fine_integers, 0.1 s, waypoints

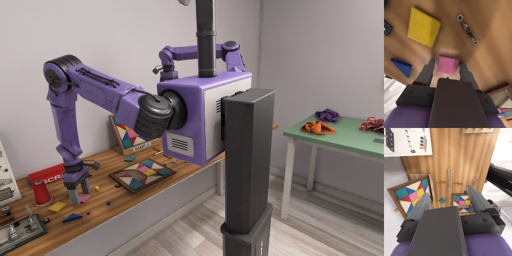R 510 -301 333, 0 0 -100, -100 -1 0, 94. L 479 312 18, -1 0 -100, 50 -86 0, 63. Base. Camera -400 662 577, 59 -74 -33, -79 -61 -5
51030,-30072,33279,22297,-22105,20,9370,47946,31214,1753,30291,8202,-103,6323,0,0,0

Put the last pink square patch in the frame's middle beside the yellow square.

51013,-30033,33279,22296,-22103,18,9370,47960,31228,1708,30289,8200,-82,6323,6,0,1
